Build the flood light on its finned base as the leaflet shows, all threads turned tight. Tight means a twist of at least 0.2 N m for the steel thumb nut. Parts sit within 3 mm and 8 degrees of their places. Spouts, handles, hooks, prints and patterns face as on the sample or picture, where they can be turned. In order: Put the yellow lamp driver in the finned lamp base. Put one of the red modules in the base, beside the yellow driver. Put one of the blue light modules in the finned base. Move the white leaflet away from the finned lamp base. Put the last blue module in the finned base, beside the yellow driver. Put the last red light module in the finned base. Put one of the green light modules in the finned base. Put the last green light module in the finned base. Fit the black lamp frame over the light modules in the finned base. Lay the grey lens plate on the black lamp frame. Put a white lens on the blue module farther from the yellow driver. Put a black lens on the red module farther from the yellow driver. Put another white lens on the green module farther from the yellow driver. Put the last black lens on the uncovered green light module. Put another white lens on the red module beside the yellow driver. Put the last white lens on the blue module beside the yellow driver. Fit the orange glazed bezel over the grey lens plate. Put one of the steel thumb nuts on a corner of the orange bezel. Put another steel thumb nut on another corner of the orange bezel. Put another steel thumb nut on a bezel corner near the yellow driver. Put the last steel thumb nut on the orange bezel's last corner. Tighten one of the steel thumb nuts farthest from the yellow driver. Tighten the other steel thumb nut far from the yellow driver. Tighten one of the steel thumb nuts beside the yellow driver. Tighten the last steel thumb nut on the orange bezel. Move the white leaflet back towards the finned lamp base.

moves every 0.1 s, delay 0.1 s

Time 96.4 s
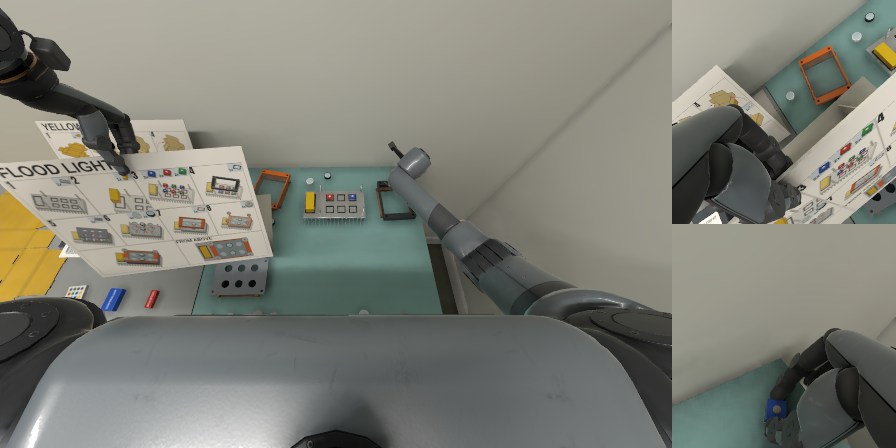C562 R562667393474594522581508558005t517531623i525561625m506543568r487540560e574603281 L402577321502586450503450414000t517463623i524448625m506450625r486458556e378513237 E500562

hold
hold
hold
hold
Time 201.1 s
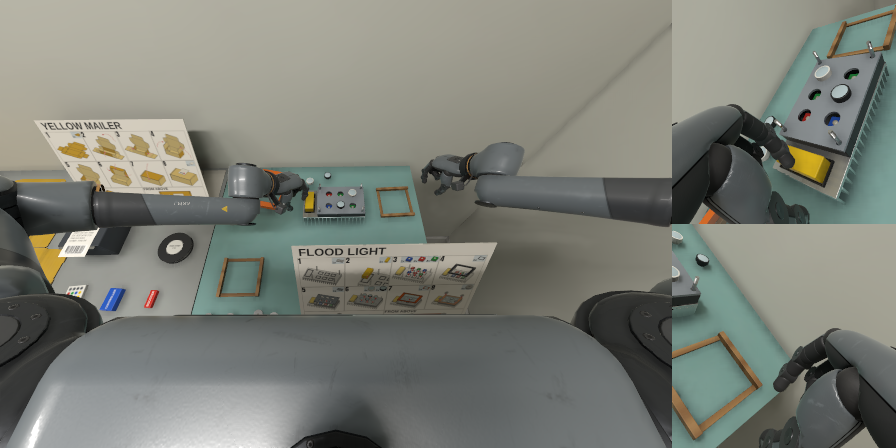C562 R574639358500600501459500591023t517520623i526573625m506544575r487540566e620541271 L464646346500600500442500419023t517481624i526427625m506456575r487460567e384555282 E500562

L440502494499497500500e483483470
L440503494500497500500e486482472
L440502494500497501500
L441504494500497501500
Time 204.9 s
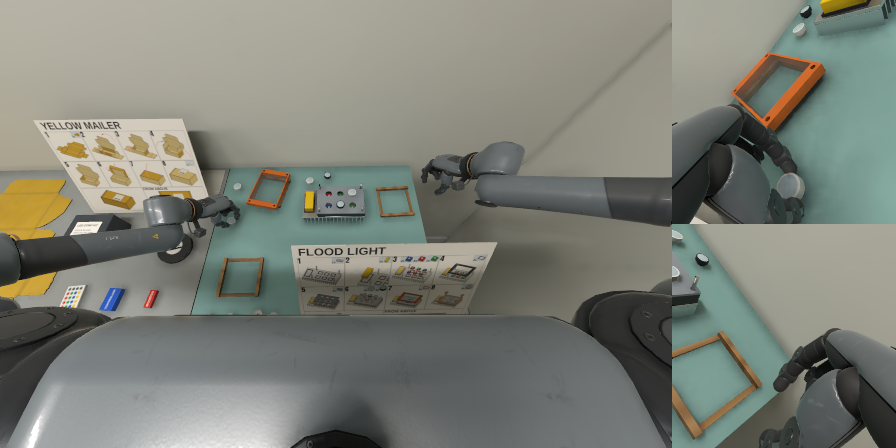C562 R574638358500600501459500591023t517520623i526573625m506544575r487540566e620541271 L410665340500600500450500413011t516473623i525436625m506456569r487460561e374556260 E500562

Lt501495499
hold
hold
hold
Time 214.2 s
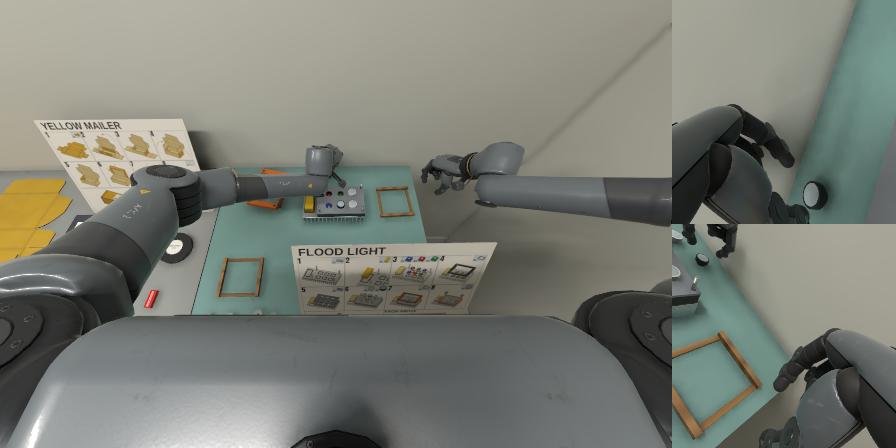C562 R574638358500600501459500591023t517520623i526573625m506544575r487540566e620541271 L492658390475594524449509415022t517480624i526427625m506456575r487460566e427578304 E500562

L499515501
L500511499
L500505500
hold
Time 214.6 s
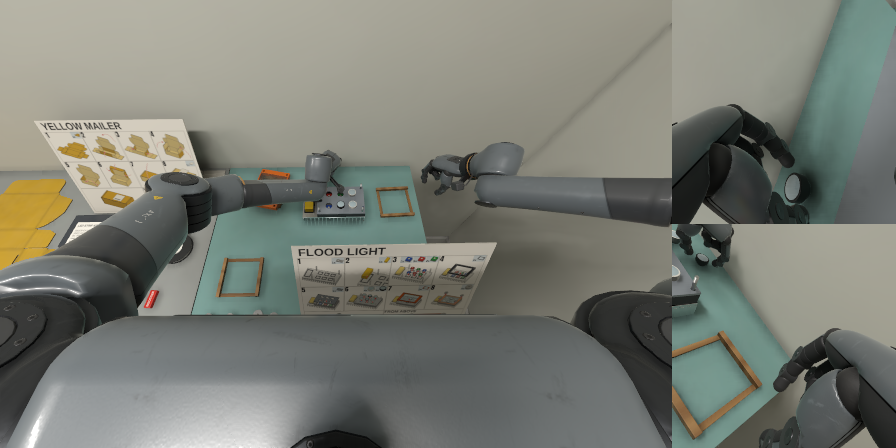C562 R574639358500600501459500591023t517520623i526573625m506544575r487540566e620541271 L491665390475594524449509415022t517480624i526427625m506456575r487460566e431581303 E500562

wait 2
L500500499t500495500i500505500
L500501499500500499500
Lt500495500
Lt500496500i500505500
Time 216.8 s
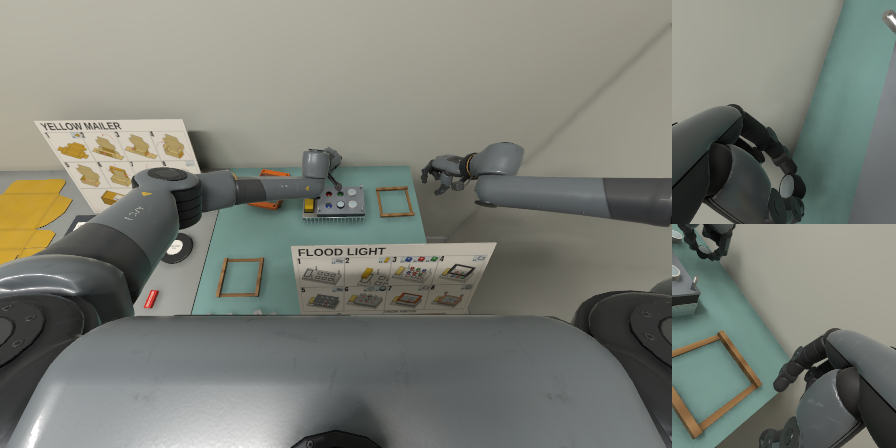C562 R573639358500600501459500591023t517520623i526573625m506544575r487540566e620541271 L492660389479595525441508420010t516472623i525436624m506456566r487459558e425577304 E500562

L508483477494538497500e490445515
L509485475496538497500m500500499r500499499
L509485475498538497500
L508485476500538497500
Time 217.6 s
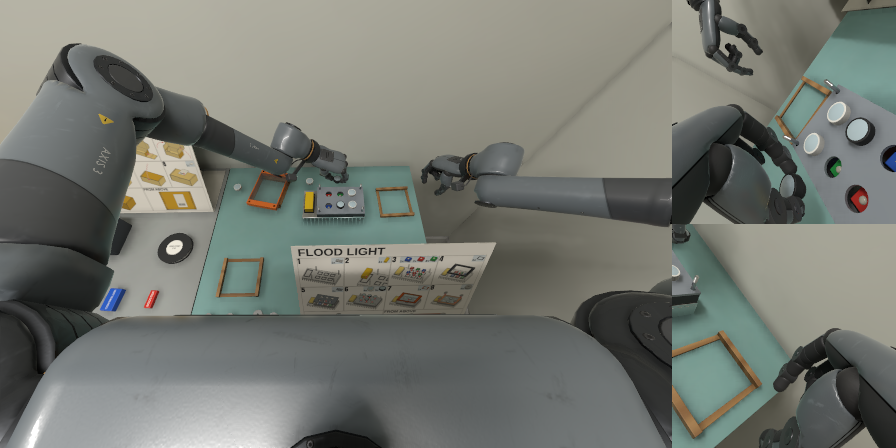C562 R573639358500600501459500591023t517520623i526573625m506544575r487540566e620541271 L500646368516596525402511519010t516472623i525436624m506455564r486458556e428541314 E500562

L503494487503521499500e500506500
L502497493502511499500
hold
hold
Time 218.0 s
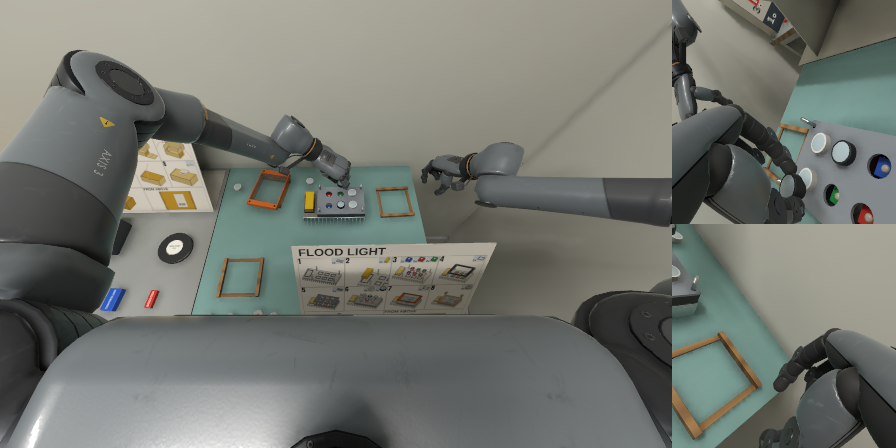C562 R574639358500600501459500591023t517520623i526573625m506544575r487540566e620542271 L503643362526594523414512550010t516472623i525436624m506455564r486458556e428543314 E500562

L500500500
L500501500
L500507499
L499514498
L499517498
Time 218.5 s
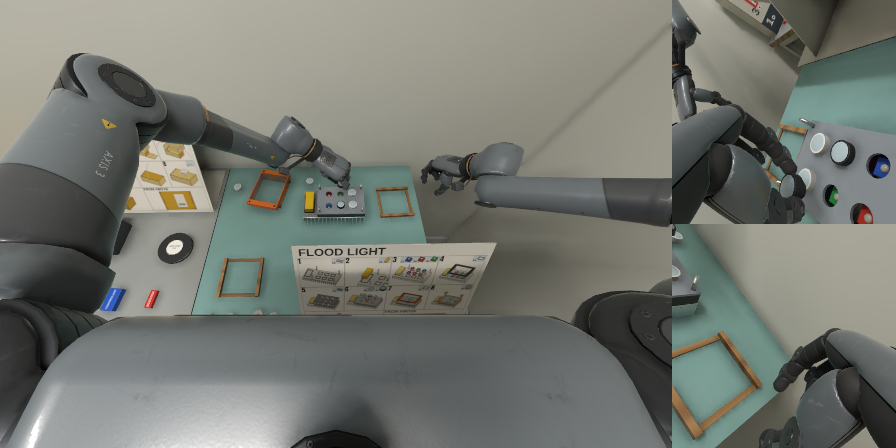C562 R574639358500600501459500591023t517520623i526573625m506544575r487540566e620542271 L503644362526594523414512550010t516472623i525436624m506455564r486458556e428544314 E500562

L499516499
L499514499500500501500
L499509500
L500505499
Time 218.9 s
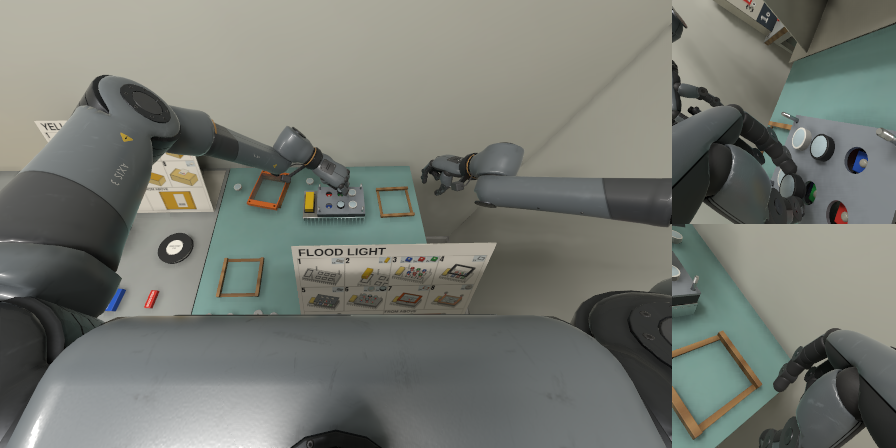C562 R574639358500600501459500591023t517520623i526573625m506544575r487540566e620542271 L502651361526594523414512550010t516472623i525436624m506455564r486458556e430550314 E500562

hold
hold
hold
L500500501
L500501501501500500500
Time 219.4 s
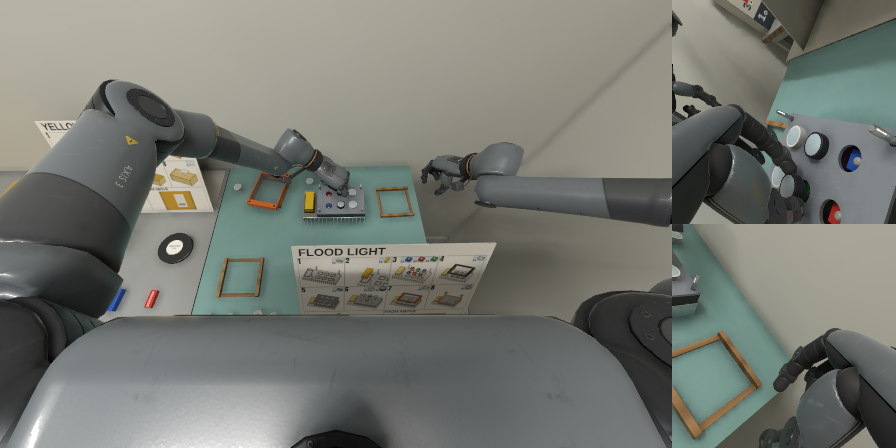C562 R574639358500600501459500591023t517520623i526573625m506544575r487540566e620542271 L502652361526594523414511550010t516472623i525436624m506455564r486458556e430551314 E500562

L500503500t504488497r500499500
L499504500
L499504500
L500504500
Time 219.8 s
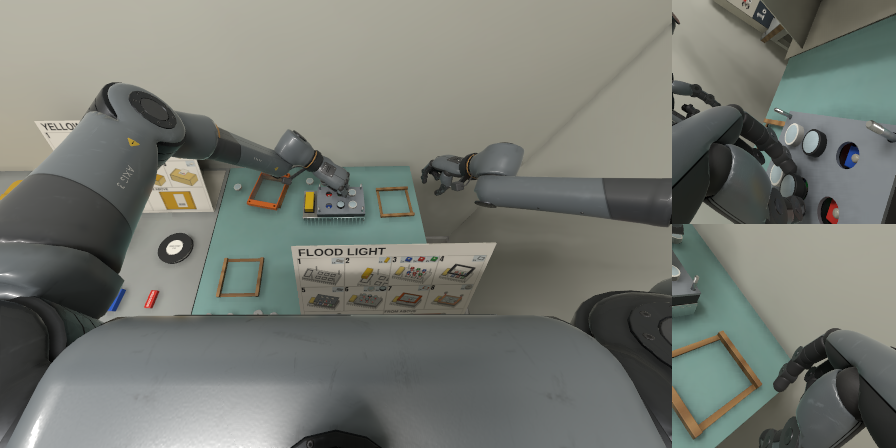C562 R574639358500600501459500591023t517520623i526573625m506544575r487540566e620542271 L502653362526594523414511550010t517472623i525436624m506455564r486457556e430552313 E500562

hold
L500503499
hold
L500500501
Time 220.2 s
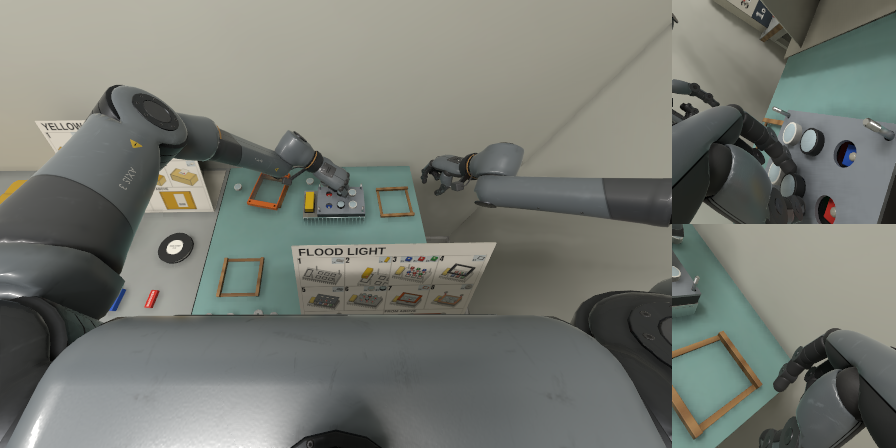C562 R574639358500600501459500591023t517520623i526573625m506544575r487540566e620542271 L502654362526594524414511550010t517472623i525436625m506455564r486457556e430552314 E500562

L500500500
hold
hold
hold
hold
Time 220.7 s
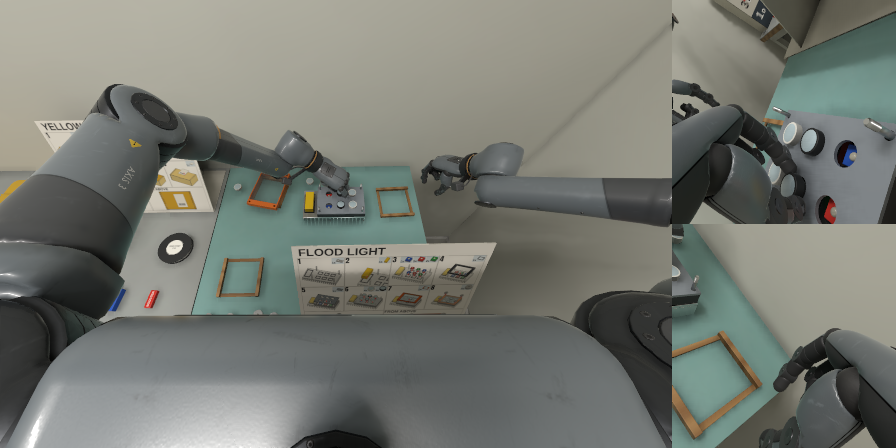C562 R574639358500600501459500591023t517520623i526573625m506544575r487540566e620542271 L502654362526594524414511550010t517472623i525436625m506455564r486457556e430552314 E500562

Lt502490498i499510497
Lt501496499i500504499
Lt500501500i500499500
hold
Lt500502500i500499500
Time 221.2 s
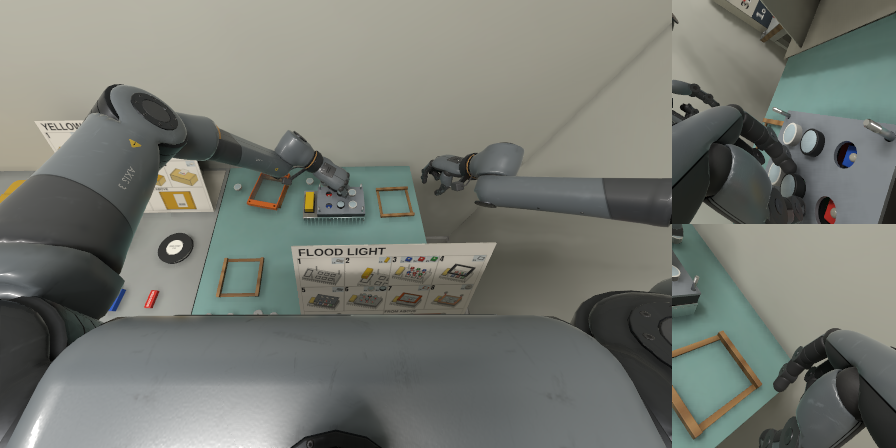C562 R574639358500600501459500591023t517520623i526573625m506544575r487540566e620542271 L502654361526594523414511550011t517473623i525435625m506455564r486457556e430552314 E500562

Li500499500
hold
Lt501502500
hold
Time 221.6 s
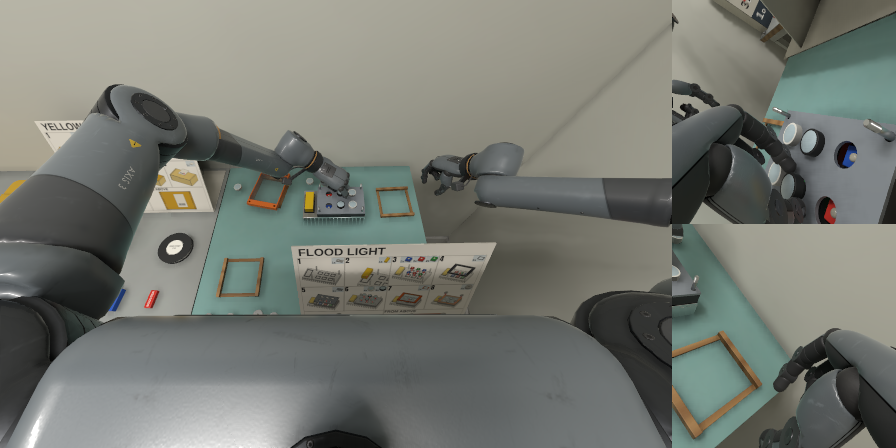C562 R574639358500600501459500591023t517520623i526573625m506544575r487540566e620542271 L502654362526594523414511550013t517474623i525433625m506455564r486457556e430552314 E500562

hold
hold
L500493500t500506501i500496500m500500501r500501501
L498485501499498500500t500509501i500495500m500501505r500501505
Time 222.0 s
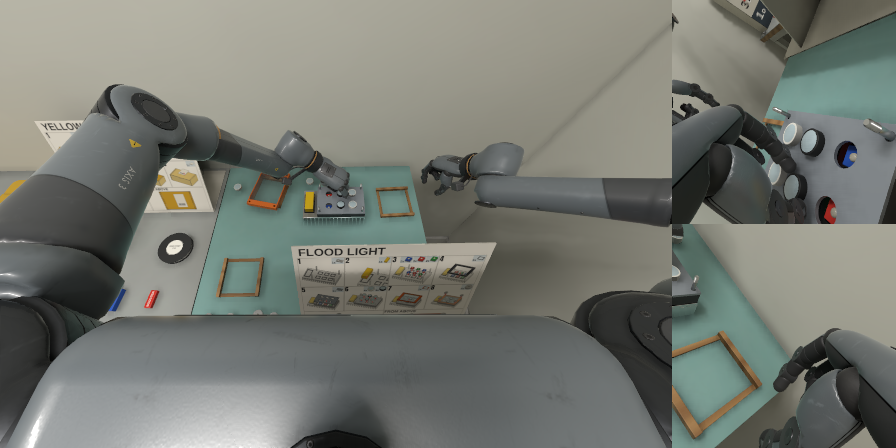C562 R574639358500600501459500591023t517520623i526573625m506544575r487540566e620542271 L502654362526594523414511550014t517475623i525433625m506455564r486457556e430552314 E500562

L490482508496489500500t499506500i500495500m500502507r500503506
L481483515493479500500t499502500m500501507r500502507
L474490520491473501500m500500506r500501505
L470497524491470502500t500499500i500499500m500499504r500500504
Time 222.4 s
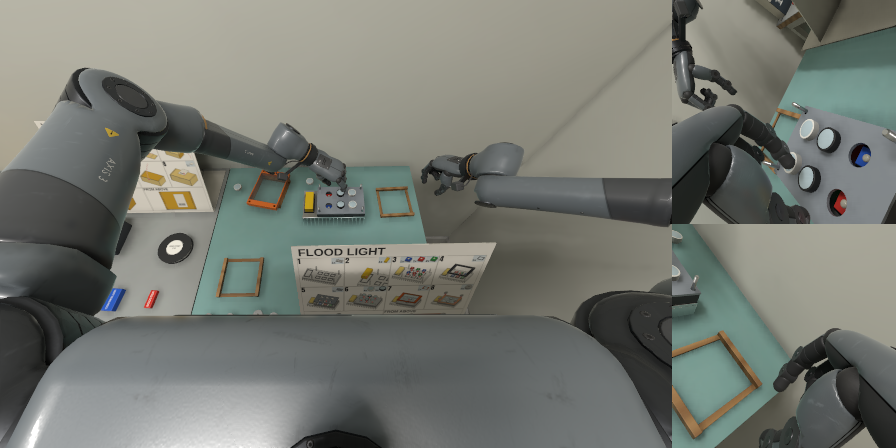C562 R573639358500600501459500591023t517520623i526573625m506544575r487540566e620542271 L498647365521595522407513535023t517482624i526428625m506457570r487459562e425546313 E500562

L469502525492469503500m500499503
L469505525493468503500
L470508524494468503500
L472510522496470504500
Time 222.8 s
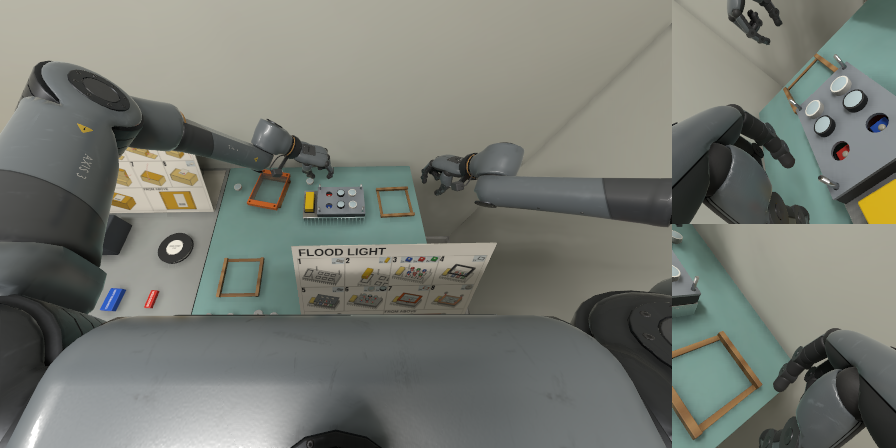C562 R574639358500600501459500591023t517520623i526573625m506544575r487540566e620542271 L484648375508598516401510487023t517481624i526427625m506456574r487459566e420545311 E500562

L479512516497476504500
L488513509498483503500
L496509504500491501500
hold
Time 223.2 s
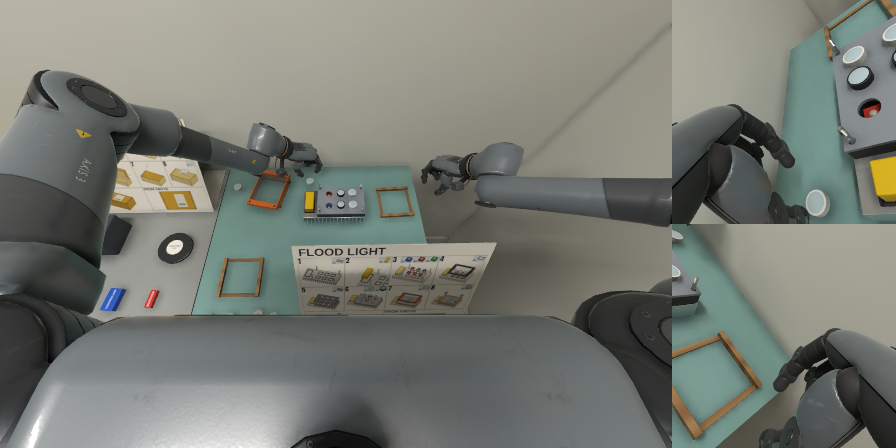C562 R574639358500600501459500591023t517520623i526573625m506544575r487540566e621542271 L475653382498599511412504452023t517481624i526427625m506456575r487459566e418547311 E500562

hold
hold
L499509502496494499500
L499518504492489498500
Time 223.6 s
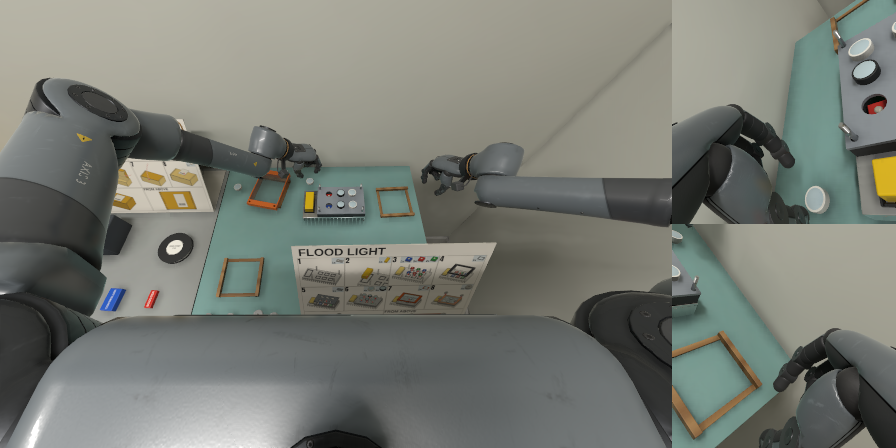C562 R574639358500600501459500591023t517520623i526573625m506544575r487540566e620542271 L474654383497599512414504450023t517481624i526427625m506456575r487459566e417548310 E500562

L500522504492489498500
L500521503495492498500
L500517501497495499500
L499512500
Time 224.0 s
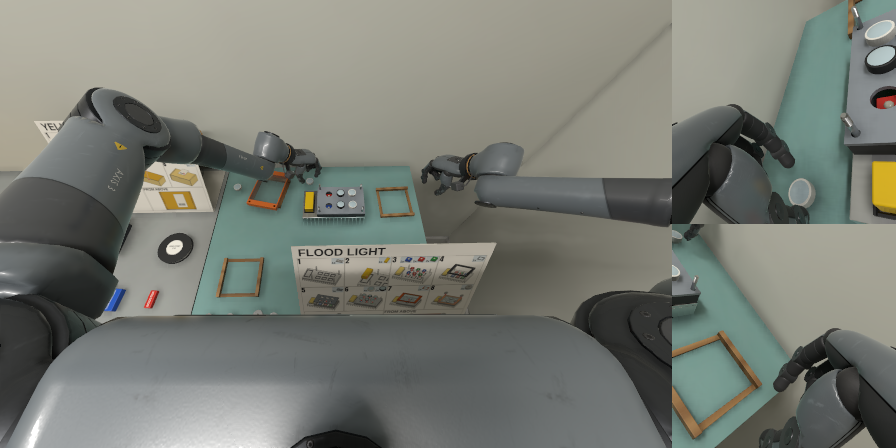C562 R573639358500600501459500591023t517520623i526573625m506544575r487540566e620542271 L474662384499600501422500437023t517481624i526427625m506456575r487459566e424553312 E500562

L499506500
hold
hold
hold
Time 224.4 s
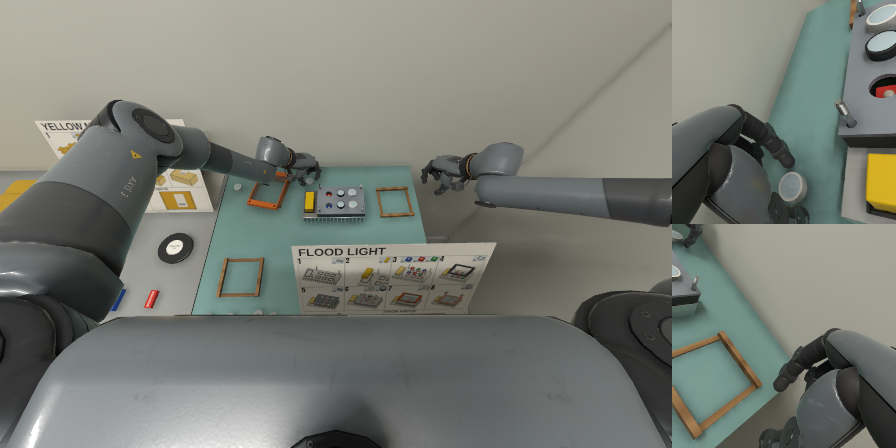C562 R574639358500600501459500591023t517520623i526573625m506544575r487540566e620542271 L474666384500600500423500436023t517481624i526427625m506456575r487459566e426556312 E500562

Lt500495500i499505500
L500501499
L500501499501500499500t500495500i500505500
Lt500495500i500505500
L500500500500500500500t500496500i500505500
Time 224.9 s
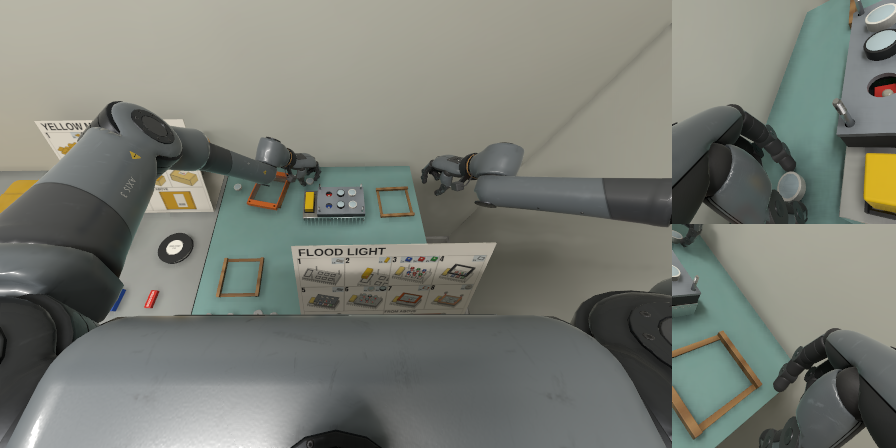C562 R574639358500600501459500591023t517520623i526573625m506544575r487540566e620542271 L474666384500600500423500436016t517476624i525432625m506456575r487459566e425557312 E500562

Lt500496500i500505500
Lt500499500i500502500
Lt501495498i500505498m500500499r500500499
L500500500t501490498i499509497m500500497r500500497
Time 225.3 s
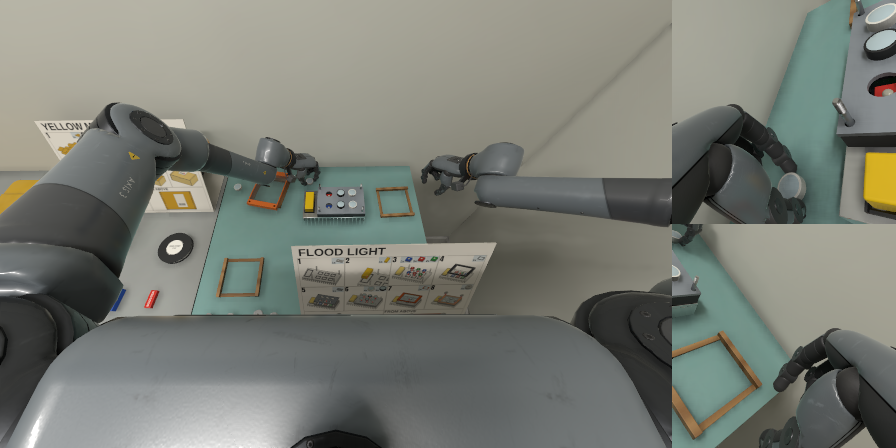C562 R574639358500600501459500591023t517520623i526573625m506544575r487540566e620542271 L474666384500600500423500436012t517474624i525435625m506456575r487459566e425557312 E500562

Lt501488497i499511496
Lm500500497r500500497
Lt502489497i499512496m500500497r500500497
Li499511497m500500497
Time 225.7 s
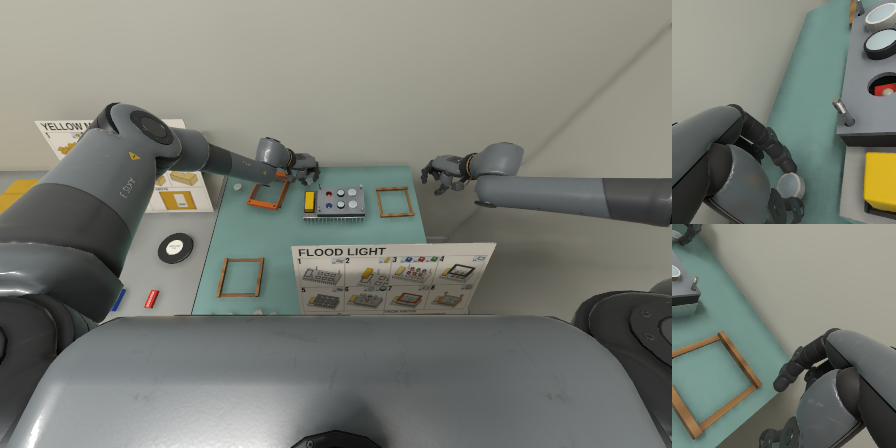C562 R574639358500600501459500591023t517520623i526573625m506544575r487540566e620542271 L474666384500600500423500436010t515473623i525436624m506456572r487459563e426557312 E500562

Lm500500497r500500497
L500498500
L500492500t503489498m500500497r500499497
L500483499500499500500
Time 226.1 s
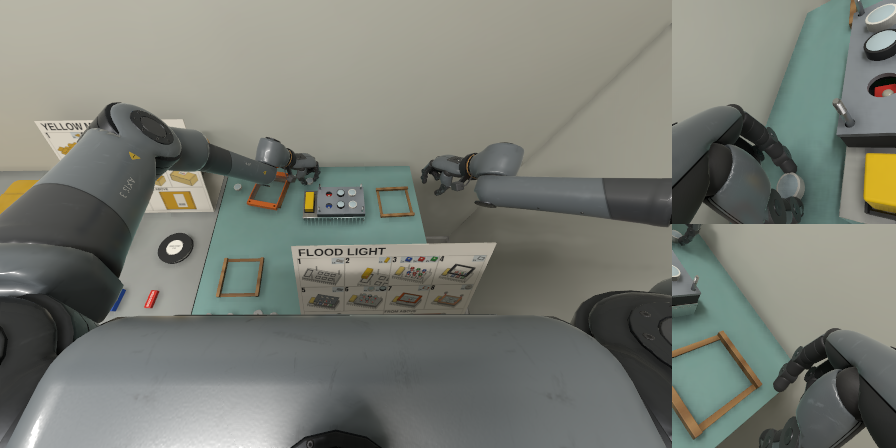C562 R574639358500600501459500591023t517520623i526573625m506544575r487540566e620542271 L474666384500600500423500436010t515472623i525436625m506456568r487459560e425557312 E500562

L502470496500493500500
L506459491499486500500m500500497r500499498
L516460480499481500500
L525469470499480500500
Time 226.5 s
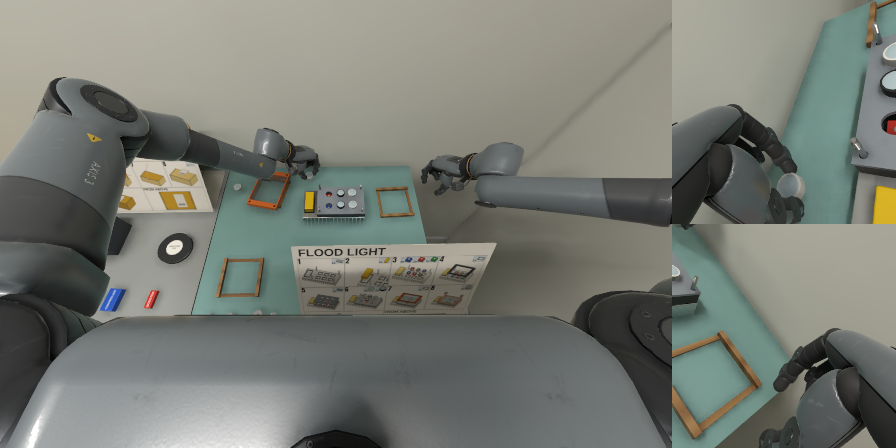C562 R574639358500600500459500591023t517520623i526573625m506544575r487540566e620542271 L475654382500600500431500428010t516472623i525436625m506456565r487458558e418547310 E500562

L530480464500480500500
L531490463500480500500
L526496470500484500500
L518498479500489500500
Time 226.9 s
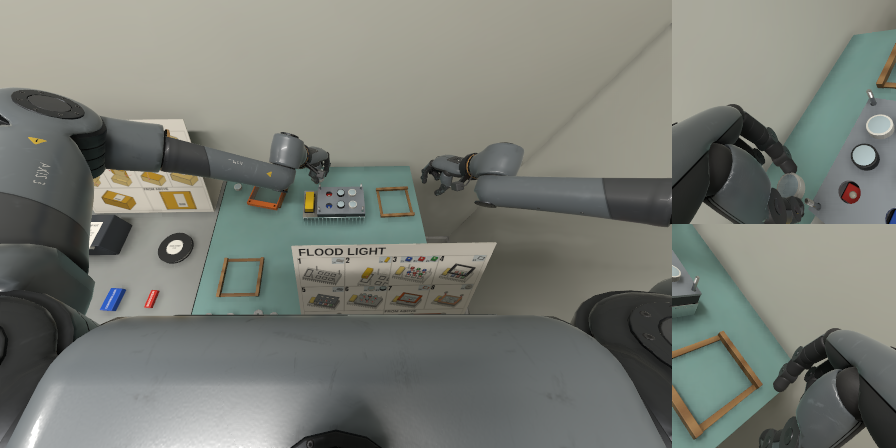C562 R574639358500600501459500591023t517520623i526573625m506544575r487540566e621542271 L488644368500600500456500410010t516472623i525436625m506456564r486458556e409549306 E500562

L509499489
hold
hold
hold
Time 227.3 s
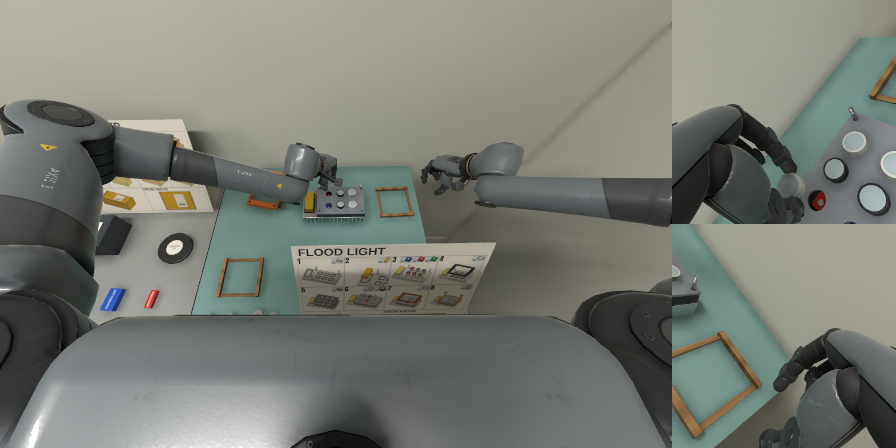C562 R574639358500600501459500591023t517520623i526573625m506544575r487540566e620542271 L492643362500600500465500406010t516472623i525436625m506456564r486458556e410552306 E500562

hold
Lt504489497m500499500r500499500
L500501499
hold
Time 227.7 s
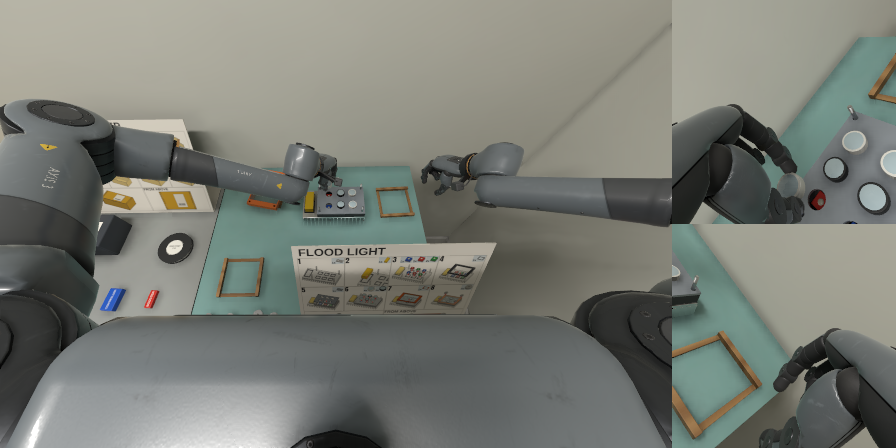C562 R574639358500600501459500591023t517520623i526573625m506544575r487540566e620542271 L492643362500600500465500406010t516472623i525436625m506455563r486457556e410551306 E500562

hold
hold
L501507500500499500500
L501514501
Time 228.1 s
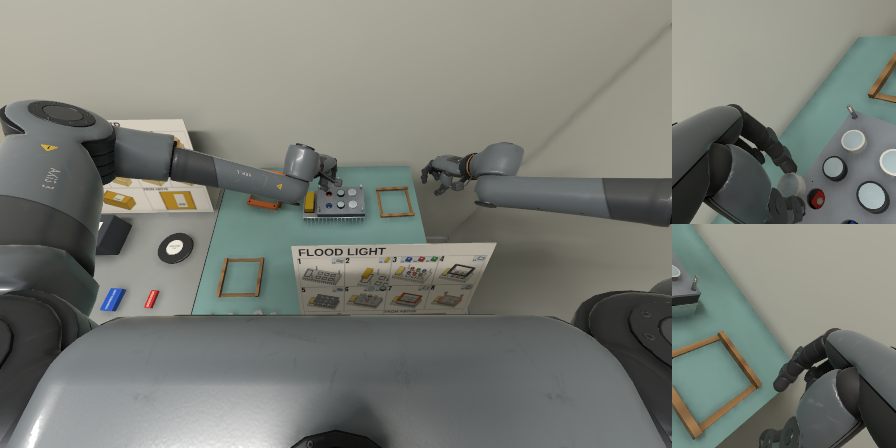C562 R574639358500600501459500591023t517520623i526573625m506544575r487540566e620542271 L492644362500600500465500406011t517472623i525436625m506455563r486457556e410552306 E500562

L501517501
L501515501
L501512500
L499509500501499501500
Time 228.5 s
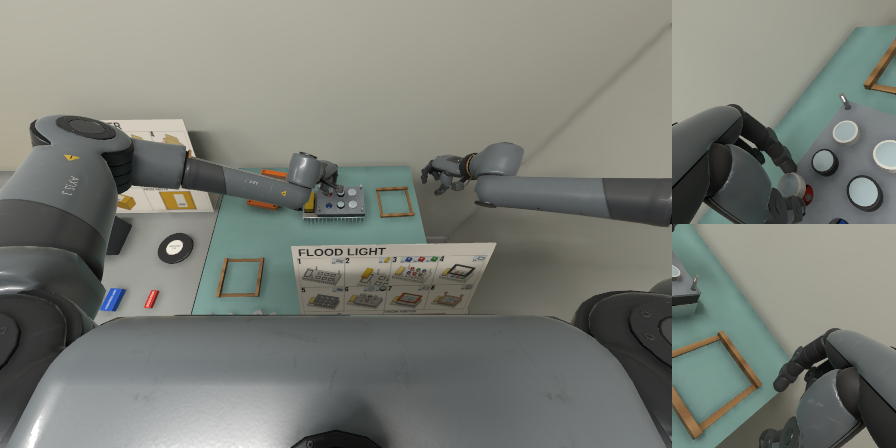C562 R574639358500600501459500591023t517520623i526573625m506544575r487540566e620542271 L493650362500600500466500406011t517472623i525436625m506455564r486457556e412557306 E500562

hold
L500501500500500500500
hold
hold
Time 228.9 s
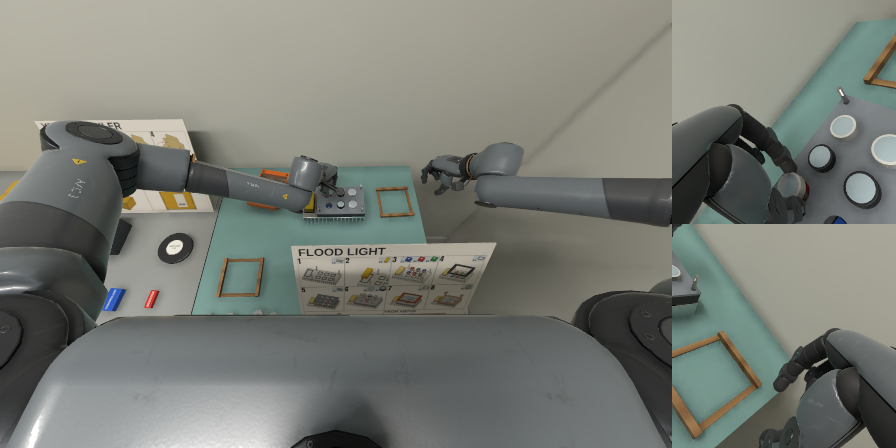C562 R574639358500600501459500591023t517520623i526573625m506544575r487540566e620542271 L493652362500600500466500406011t517472623i525436625m506455564r486457556e412559306 E500562

hold
hold
hold
L500499500
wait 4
L500501500500501500500
L500502499
L500504499
L500505500
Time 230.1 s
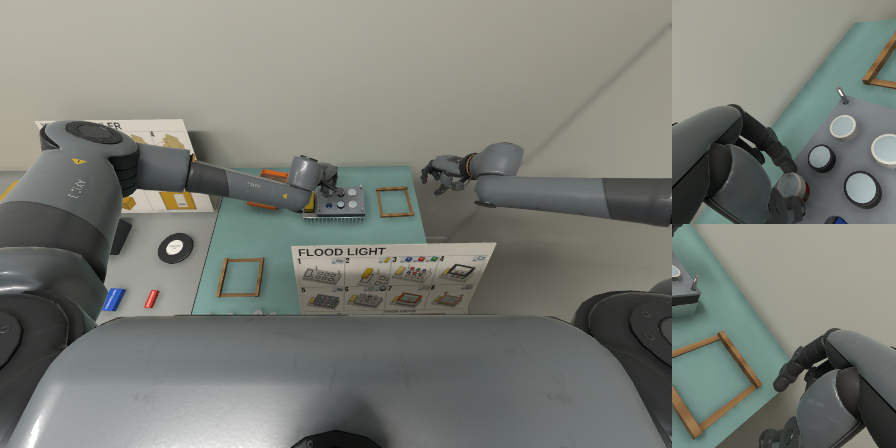C562 R574639358500600501459500591023t517520623i526573625m506544575r487540566e620542271 L493653362500600500465500406011t517472623i525436625m506455564r486457556e412559306 E500562

L500505500
L500503500
L499501500
hold
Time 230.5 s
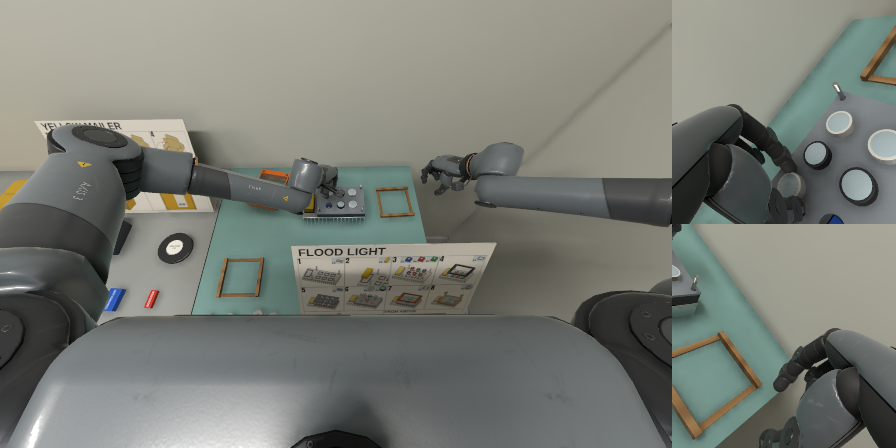C562 R574639358500600501459500591023t517520623i526573625m506544575r487540566e620542271 L493654362500600500465500406011t517473623i525436625m506455564r486457556e413560306 E500562

hold
hold
L500501500
L500502500
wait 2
Lt501494499i500506498
L500500500t500501500i500501500
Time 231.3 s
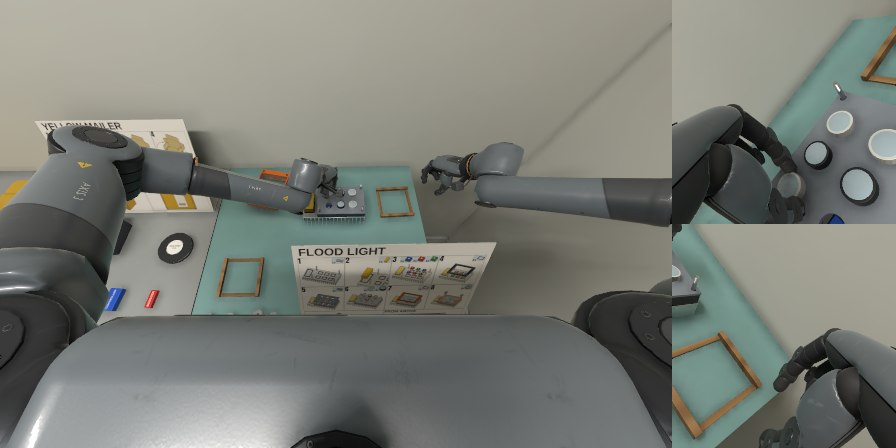C562 R574639358500600501459500591023t517520623i526573625m506544575r487540566e620542271 L493655363500600500466500406011t517473623i525436625m506455564r486457556e413560306 E500562

Li500499500
Lt500502500i500498500
Lt500502500i500497500
Lt500502500i500497500
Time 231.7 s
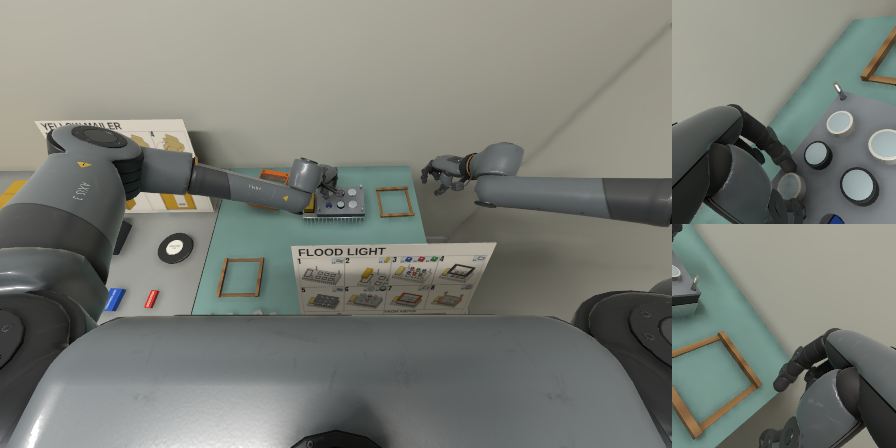C562 R574639358500600501459500591023t517520623i526573625m506544575r487540566e620542271 L493654362500600500466500406014t517475623i525434625m506455564r486457556e413560306 E500562

Lt500502500
L500499500t500503500i500497500e502496502
L500491499t501507500i501493500m500501505r500502504
L496483500t500505500m500502507r500501505
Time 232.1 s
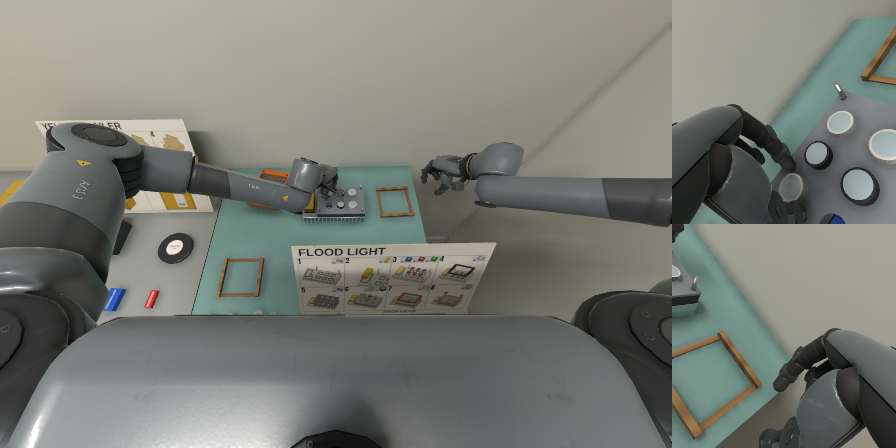C562 R574639358500600501459500591023t517520623i526573625m506544575r487540566e620542271 L493654362500600500465500406018t517477623i526431625m506455564r486457556e413560306 E500562

L476481504500497500500t500502500i500497500m500502507r500501505
L453484507500494500500m500500506r500501506e470482486
L440491509500493500500m500499505e468484482
L436498510500493499500r500501504e469489479
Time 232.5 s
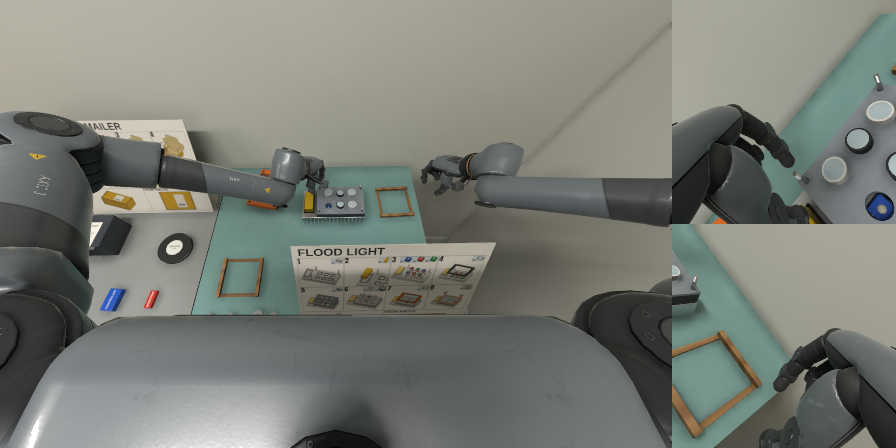C562 R573639358500600501459500591023t517520623i526573625m506544575r487540566e620542271 L479647365499600500471500404022t517481623i526427625m506457572r487459563e405553303 E500562

L436502510500493500500e471491477
L437502510500493500500e475492478
L438501511500493500500e479492480
L437503510500492500500e482493481
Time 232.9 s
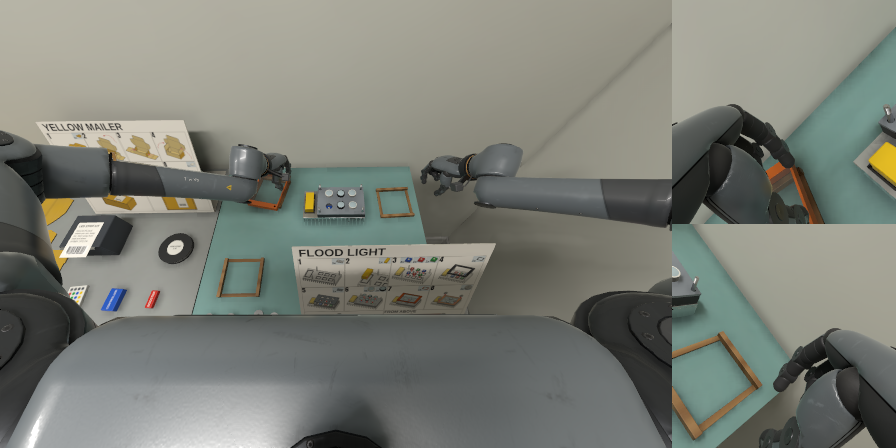C562 R574639358500600501459500591023t517520623i526573625m506544575r487540566e620542271 L451648369500600500481500402023t517480623i526427625m506456575r487459566e393550294 E500562

L436502510500492500500
L436502510500493500500
L437505510500493500500
L441508510500493500500
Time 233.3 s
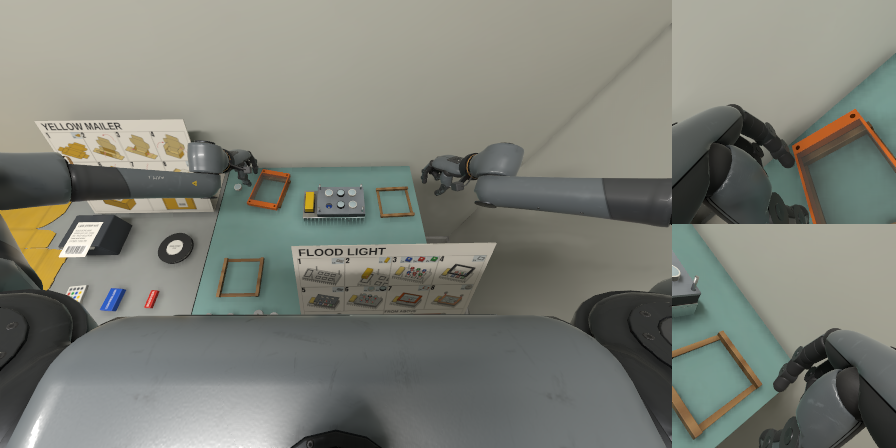C562 R574639358500600501459500591023t517520623i526573625m506544575r487540566e620542271 L423649374500600500492500400023t517480623i526427625m506456575r487459566e386547286 E500562

L456511508500495500500
L473514504500496500500
L488509502
hold
